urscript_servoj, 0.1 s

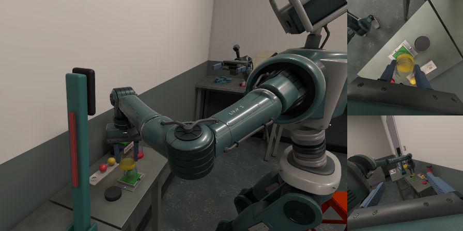R joints 24 20 7 130 -74 85 -25, 346 -98 1163, 5 100 -7, 100 -5 -1, 110. L joints 40 73 -39 99 -103 94 161, 418 441 917, 0 0 -100, 62 79 0, 47. Torso joints 402. Base. Camera -34 788 1301, 56 -74 -38, -79 -62 4
servoj([0.4150, 0.3479, 0.1232, 2.2621, -1.2987, 1.4831, -0.4425]) # right
rq_move(0) # right
servoj([0.6962, 1.2694, -0.6789, 1.7253, -1.7957, 1.6431, 2.8173]) # left
rq_move(146) # left
set_torso([0.402])
set_base([0.000, 0.000, 0.0000])

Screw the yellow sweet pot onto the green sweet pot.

servoj([0.6782, 1.2751, -0.6818, 1.7549, -1.7910, 1.6252, 2.8231]) # left
rq_move(157) # left
